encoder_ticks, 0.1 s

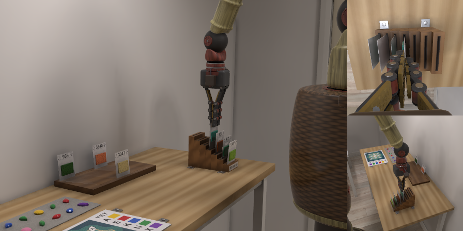R joints 10 23 37 95 0 25 -108, 541 -92 963, 0 0 -100, 99 13 0, 0. Torso joints 382. Camera -361 1386 1268, 58 -80 -16, -81 -59 1
2165,2306,2464,3134,2048,2336,822,0,382

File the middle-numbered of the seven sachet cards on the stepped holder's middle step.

2165,2316,2471,3130,2043,2320,827,0,382
